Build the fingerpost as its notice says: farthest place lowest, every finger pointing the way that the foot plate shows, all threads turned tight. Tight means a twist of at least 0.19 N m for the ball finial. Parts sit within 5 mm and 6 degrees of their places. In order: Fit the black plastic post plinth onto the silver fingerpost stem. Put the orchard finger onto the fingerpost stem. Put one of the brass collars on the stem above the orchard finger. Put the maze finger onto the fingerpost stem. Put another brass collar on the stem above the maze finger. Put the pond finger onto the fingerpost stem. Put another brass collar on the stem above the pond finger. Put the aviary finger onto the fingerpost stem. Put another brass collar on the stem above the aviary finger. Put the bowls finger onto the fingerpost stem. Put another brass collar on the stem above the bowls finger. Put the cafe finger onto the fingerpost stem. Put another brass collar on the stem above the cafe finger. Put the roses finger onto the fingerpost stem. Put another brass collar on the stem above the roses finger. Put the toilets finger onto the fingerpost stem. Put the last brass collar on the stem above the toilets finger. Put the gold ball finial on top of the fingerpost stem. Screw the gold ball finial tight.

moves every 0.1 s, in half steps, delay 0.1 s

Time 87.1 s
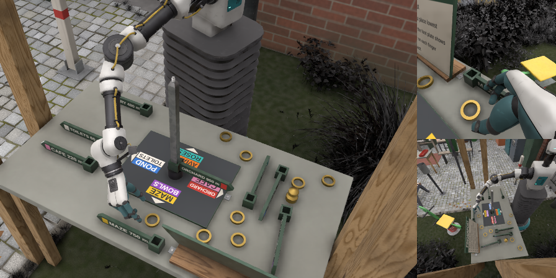C547 R455782432556583494489500401059t515498626i519596627m505548597r490540566l479539560e436694524

Rm501498487
Rm500500495
Rm500500498
Rt500506502i500494502
Rt500516501i499482498
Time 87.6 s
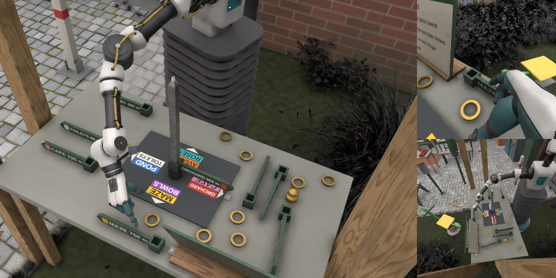C547 R455782432556583494489500401072t515488623i515606624m506544574r490540566l479539560e436694524

R503498504t500516500
R508508502t500511498i500487493
R518522500t500507493i500495492
R528536498i500497494
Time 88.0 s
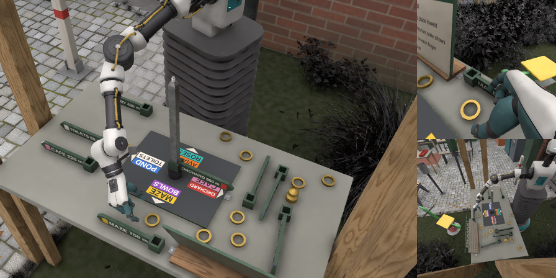C547 R455784432556583494489500401045t515505623i515585620m506544574r490540566l479539560e437698524

R533544496t500503494
R533544496t500502497i500499500
R531540500t498501498i501500500
R526532502t500501497
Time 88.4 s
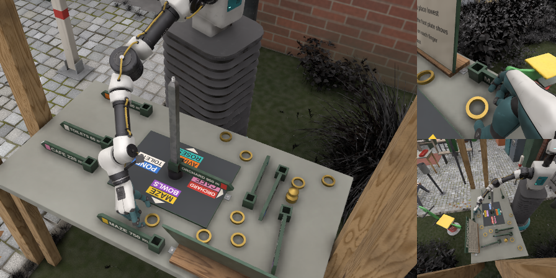C547 R461793431556582494489500401039t515510616i515583616m506544574r490540566l479539560e444711526

R520522501
R513510502
Ri499500500
Ri499500500
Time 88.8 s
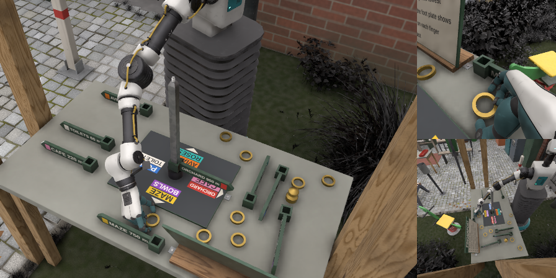C547 R464798431556583494489500401038t515510614i516583615m506544574r490540566l479539560e447715525

hold
hold
R503502504t501505494i501495493
R503506504
R503506504t500505494i500495494
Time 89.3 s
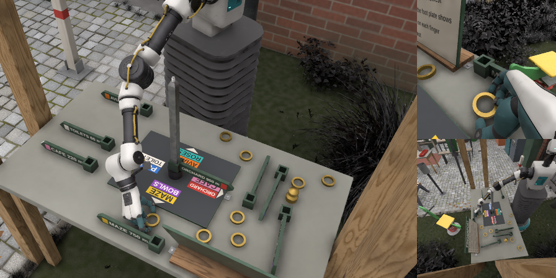C547 R465799431556583494489500401032t516514609i516579609m506544574r490540566l479539560e449715525

R503498504t500504497i500496498
Rt499500500i500496500
Rt500501500i500498500
Rt500505499i501495498m500500499r500500498l500500499
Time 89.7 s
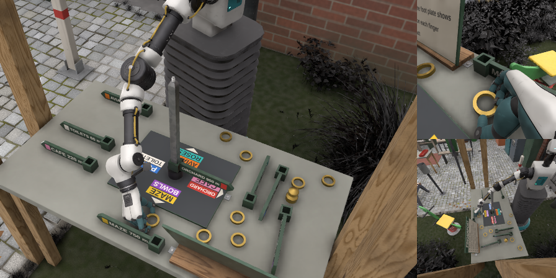C547 R465799430556583494489500401029t516516607i516577608m506544574r490540566l479539560e449716525

Rt500510498i501492497m500500497r500500497l501500497
Rt500510498i501491497
Rt501511497i502490497m500500497r500500497l501501497
Rm500500497r500500497l501500497
Rm500500497l500500498
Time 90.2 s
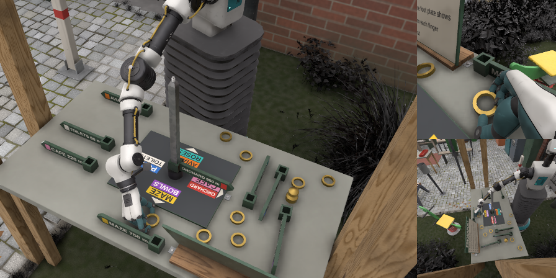C547 R464799431556583494489500401027t516518607i516576607m506544571r490540563l479539557e449716525

Rm500500497r500500497l500500498
R504492504
Ri501489497m501500497r500501497l500501498
hold
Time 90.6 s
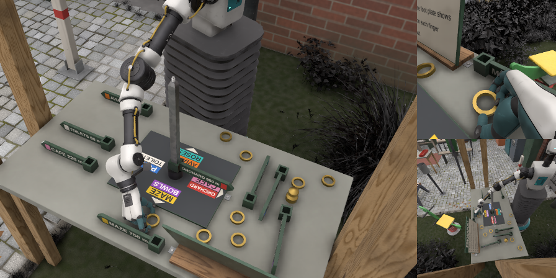C547 R465799431556583494489500401027t517518607i517577607m506544566r491540559l479540553e449716525

Rm500500497l500501498
Rm500501498r499501499
hold
R501482503
R501460503m500501499r500501499l500501499
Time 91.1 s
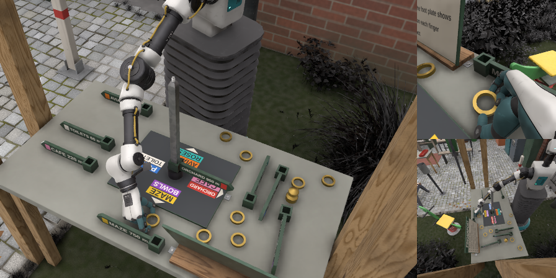C547 R465799431556583494489500401027t517518607i516576607m507545563r490542557l479541552e449716525

R504440500501498503500
R508428493502492501500
R511434483502488501500
R511452474500482500500
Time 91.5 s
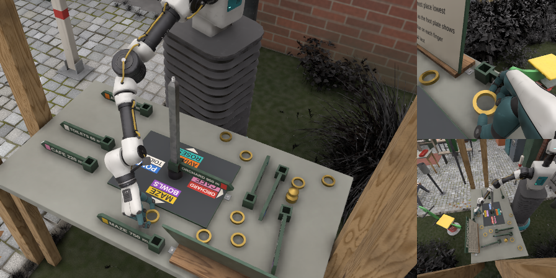C547 R465788429556583496492500400028t517518607i516576607m507546562r490542556l478542551e442707525

R514462480500478500500
R518448500500480500500
R516434513499486502500
R517440515
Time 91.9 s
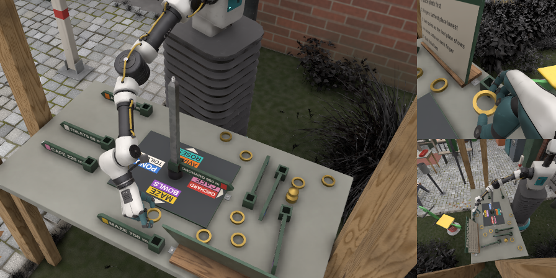C547 R467781426556583503504501400028t517518607i516576607m507546562r490542556l478542551e445705521

R515458510499498497500
hold
R503490504
hold
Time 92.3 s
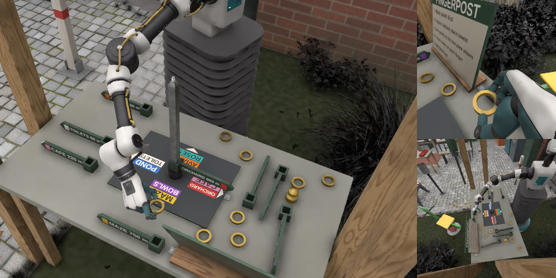C547 R470773427556583504508500400028t517518607i516576607m507546562r490542556l478542551e439695521

hold
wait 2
R502496505
hold
R500496504
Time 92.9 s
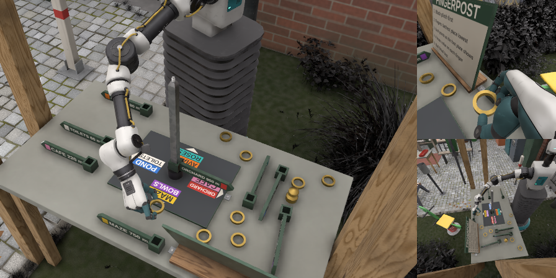C547 R470773427556583504508500400028t517518607i516576607m507546562r490542556l478542551e439695521

hold
hold
hold
B498501500
B491505499
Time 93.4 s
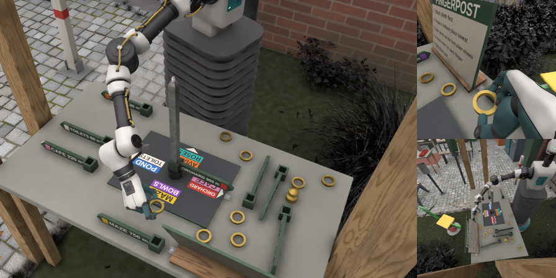C547 R469773427556583504508500400028t517518607i516576607m507546562r490542556l478542551e439695521

B481511497
B471517496
B461522495
B454526494
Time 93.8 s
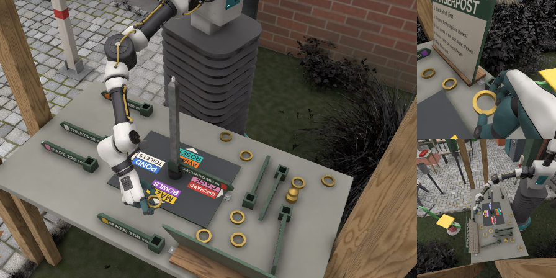C547 R465774437556583504507501400028t517518607i516576608m507546562r490542556l478542551e434694535

B448530493
R501494507 B445532492
B443533492
B444532492
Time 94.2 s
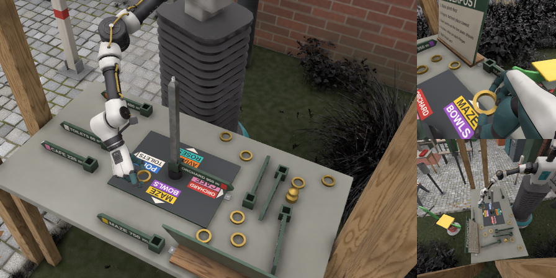C547 R453773464556583503505500400028t517518607i516576608m507546562r490542556l478542551e424695562

B446531492
R501494503 B452527493
B458524494
B466520495
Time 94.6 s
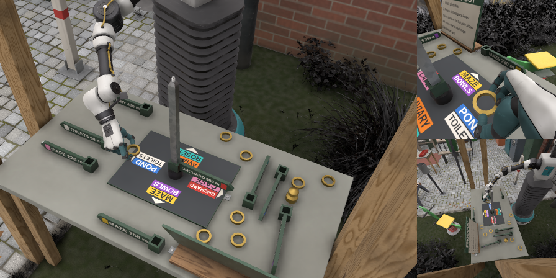C547 R442773491556583501502500400028t517518607i516576608m507546562r490542556l478542551e416696588

B475515497
B486508498
hold
hold
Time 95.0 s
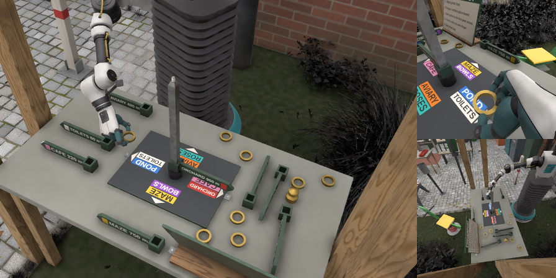C547 R437772502556583500501500400028t517518607i516576608m507546562r490542556l478542551e413696596

hold
hold
hold
hold
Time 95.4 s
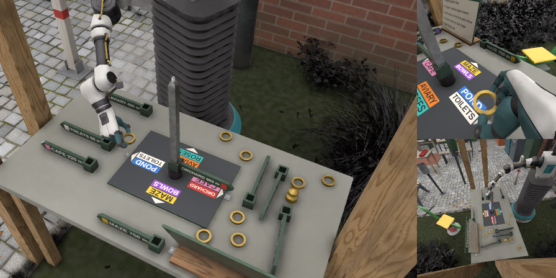C547 R438774500556583501501500400028t517518607i516576608m507546562r490542556l478542551e413695596

hold
hold
hold
R505482494500502500500
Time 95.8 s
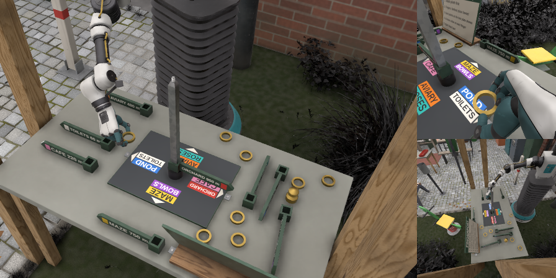C547 R438773501556583501501500400028t517518607i516576608m507546562r490542556l478542551e413695596

R506466483502504501500
R509444469502506501500
R511430461504508502500
R513412451504510502500
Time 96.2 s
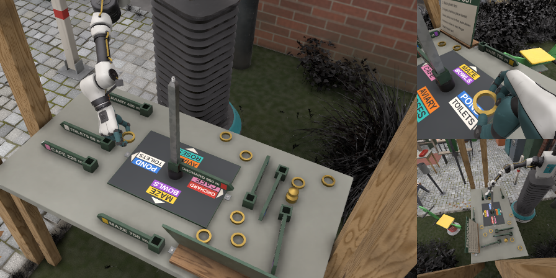C547 R439766496556583500498502400028t517518607i516576608m507546562r490542556l478542551e414693594

R513404446504512502500
R515396447504512500500
R515396452504514500500
R515394456503514499500
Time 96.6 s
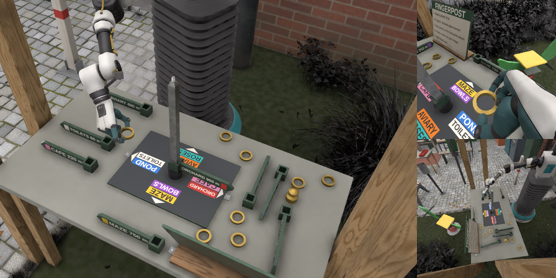C547 R441748484556583499491505401028t517518607i516576608m507546562r490542556l478542551e419692589

R514396462503512499500
R516392468503512499500
R518388473503512499500
R518384482503514499500
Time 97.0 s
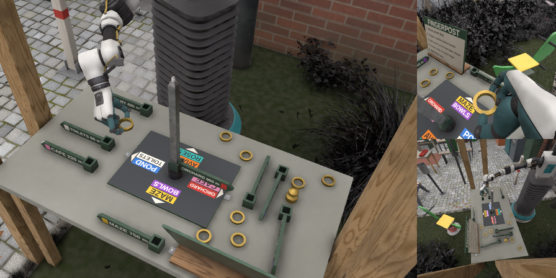C547 R444727476556583496482508402028t517518607i516576608m507546562r490542556l478542551e429692583

R518384491503512499500
R520382501501512498500
R521384511499512497500
R524386523499512497500
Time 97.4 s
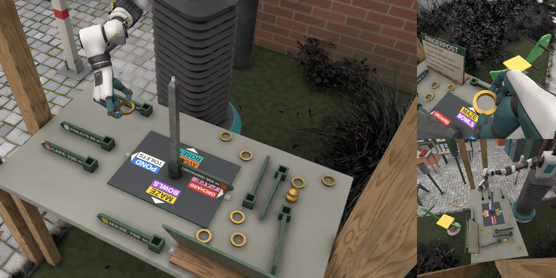C547 R448704473556582492473510404028t517518607i516576608m507546562r490542556l478542551e435687578

R526388533501510498500
R532392543501508498500
R539396551499506497500
R548406555498506499500t499509497r500501500
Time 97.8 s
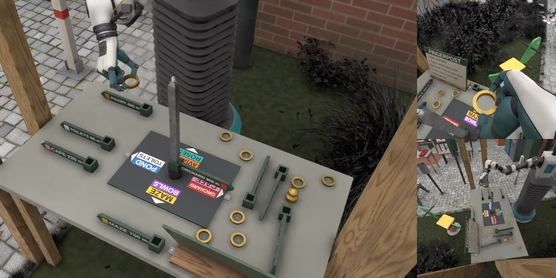C547 R454682479557582488466510406028t517518607i516576608m507546562r490542556l478542551e435684577

R555414559
R570426557500504500500
R583438553
R593472529496502503500
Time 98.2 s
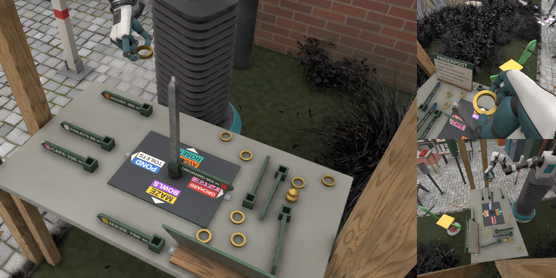C547 R463667488556581486463509408028t516519607i516577608m507546562r490543556l478542551e438684576

R594504500493504505500
R571538466492506507500
R541556445492508507500
R515560447493508505500
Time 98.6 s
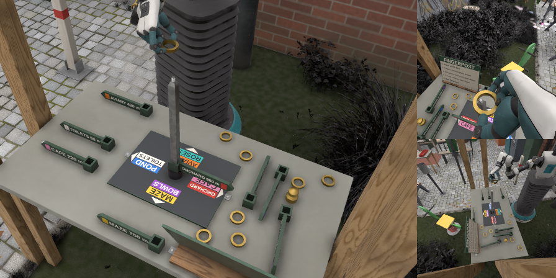C547 R481669487552583480459504409028t516519607i516577608m507546562r490543556l478542551e458690572

R503552463494506504500
R497530483
hold
hold
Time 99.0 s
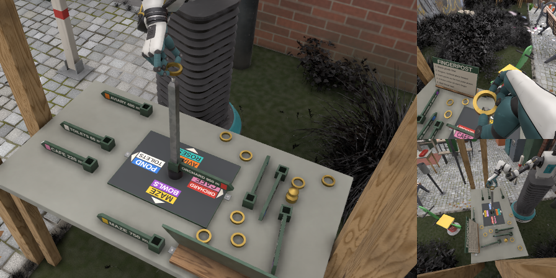C547 R482678480550583476456500410028t516519607i516577608m507546562r490543556l478542551e458694573

hold
R501496503
R499504502498500499500
R498520504498500495500
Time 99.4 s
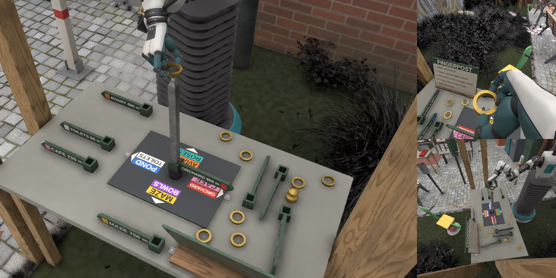C547 R482678480550583476456500410028t516519607i516577608m507546562r490543556l478542551e458694573

R496536507498500495500
R496542507498500495500
R499542506
R501542503
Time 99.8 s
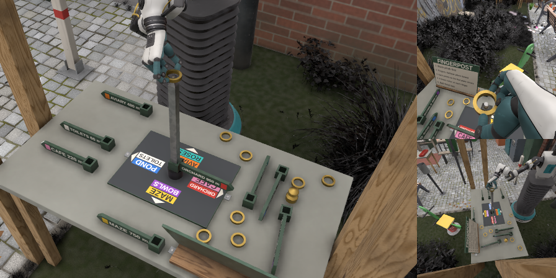C547 R482686480553581474456500410028t516519607i516577608m507546562r490543556l478542551e448699576

R503542504
R501544503
R498552504
R498568504
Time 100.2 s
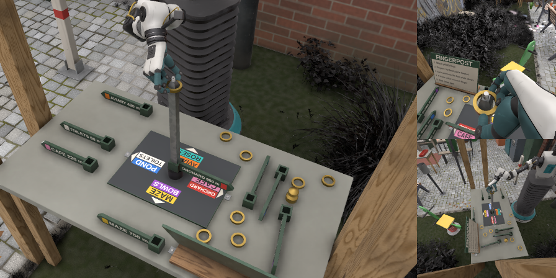C547 R482696480553581474456500410028t516519607i516577608m507546562r490543556l478542551e443703580

R500584504
R501598503
R501608503
R501610503t501509497
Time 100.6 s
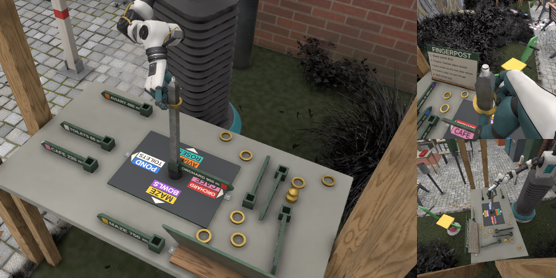C547 R482715480553581474456500410028t516519607i516577608m507546562r490543556l478542551e438709585

R500608504
R500610504
R501610503
R501608503
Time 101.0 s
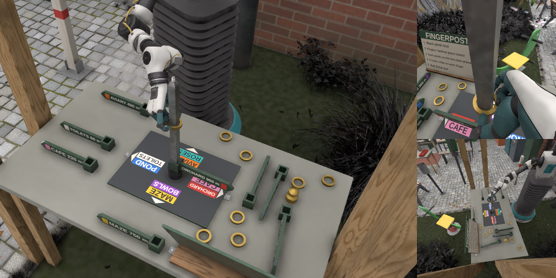C547 R482738480553581475456501410028t516518607i516577608m507546562r490543556l478542551e440718590

R501608503
R499610502
R501606503
R501594503
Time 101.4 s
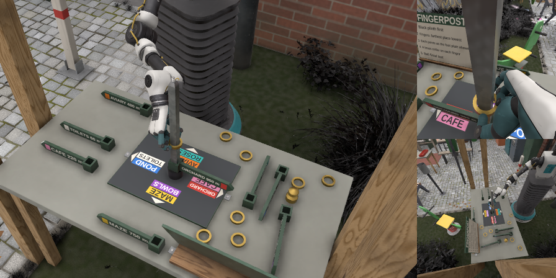C547 R482758480553581475456501410028t516518607i516576608m507546562r490543556l478542551e445724593

R501578503
R501554503
R500534504
R501514503
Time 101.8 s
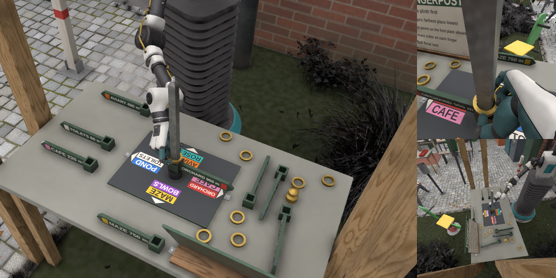C547 R482776480553581475456501410028t516518607i516577608m507546562r490543556l478542551e453728594

hold
hold
Rt500508498i501491498
Rt500503499i500497499
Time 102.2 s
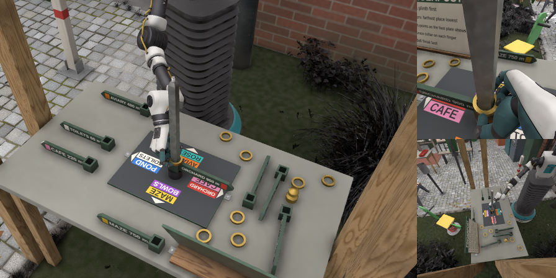C547 R482777480553581474456500410028t517518607i516576607m507546562r490543556l478542551e454728594

Rt500499500i500501500
Rt499497502i499503502
Rt499495504i499504505
Rt498492508i500503507m500500502r500500503l500499501
Rt499494506i500504506m500497506r500498506l500498505
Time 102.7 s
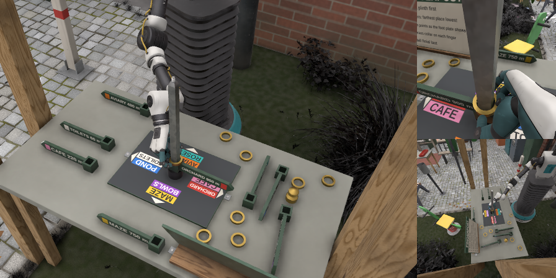C547 R482778480553581474456500410034t516514610i515581611m507546562r490543556l478542551e454728594

Rt499498503i500502503m500498511r500499504l500499504
Rm500498509r500498505l501499506
R500494504m499499508r500499504
R498492504m499501507r500498503l501499504
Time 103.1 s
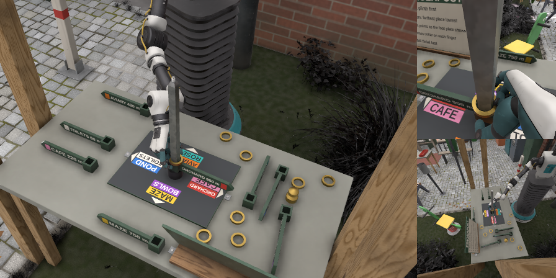C547 R482777480553581474456500410037t515510614i515583615m507542571r490541563l478540557e454728594

R490482506m499502507r500500502l500500502
R481466511m500503505r500500502
R463448515501502503500m500501500
R447440521502502505500m500500497
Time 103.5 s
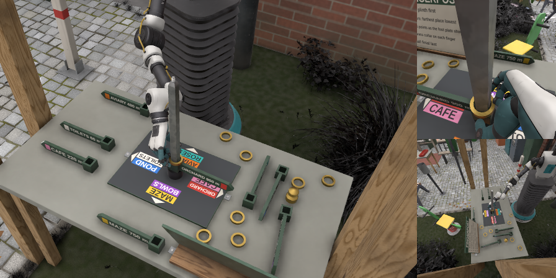C547 R480773481552581474455500410038t515511614i515583615m506544579r490540566l479539559e446727596

R426456523504506511500m500499496
R410480524507510517500
R403500523508514520500
R401506524509516522500
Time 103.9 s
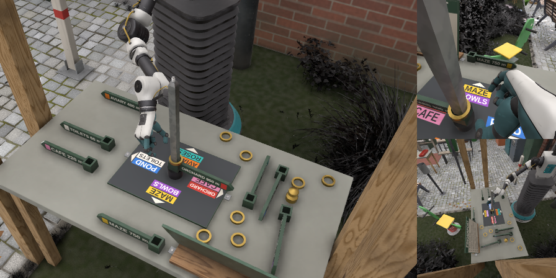C547 R463767485543586475451499413038t515511614i515583615m506544575r490540566l478539559e430720598

R404508526508516524500
R403508530507518526500
R403508530504518527500
R403506530504518527500
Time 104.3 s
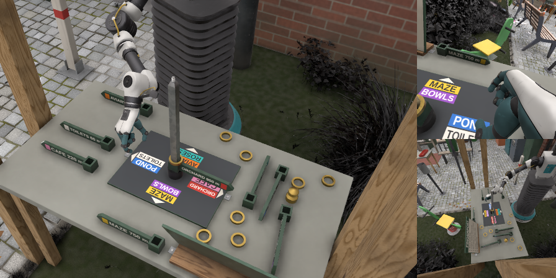C547 R443770490525594475441495420038t515511614i515583615m506543575r490540566l478539559e421714601

R409504526504516522500
R415504522505514521500
R428504518503510517500
R445502515502508514500
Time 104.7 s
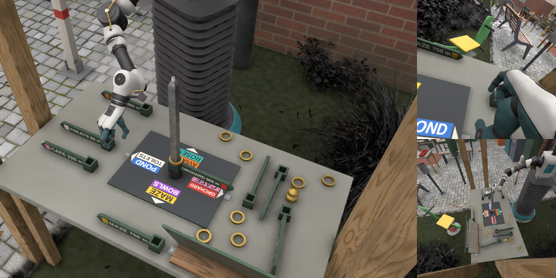C547 R424771495508597476434487426038t515511614i515583615m506543575r490540566l478539559e415708602

R468498511
hold
hold
hold
